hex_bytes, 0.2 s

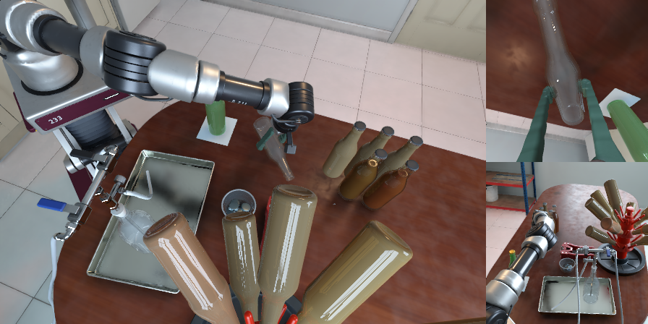R 108 687 483, -9 96 27, -93 1 -36, 60. Camera 732, 2 86 51, 100 -3 0

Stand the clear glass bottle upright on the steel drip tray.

7FC8BC6F480392783778B
